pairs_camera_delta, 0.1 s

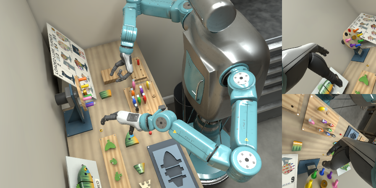R -125 -83 1345, -73 59 34, 66 74 12, 13, tips 15 27 124, 15 67 125, 6 43 73. L -90 128 1084, -44 47 76, 87 44 23, 96, tips 15 12 123, 21 -106 124, 4 -106 125. Base. Camera 1182, -8 -62 -78

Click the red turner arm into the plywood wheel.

R: position x=+19 y=-40 z=+49 rotation rx=+4.4 ry=+9.0 rz=-7.9 grip=+1 thumb thumb_x=+0 thumb_y=+0 thumb_z=+0 index index_x=+0 index_y=-1 index_z=+0 middle middle_x=+1 middle_y=+1 middle_z=+1 | L: position x=+0 y=+0 z=+0 rotation rx=-0.1 ry=+0.0 rz=-0.1
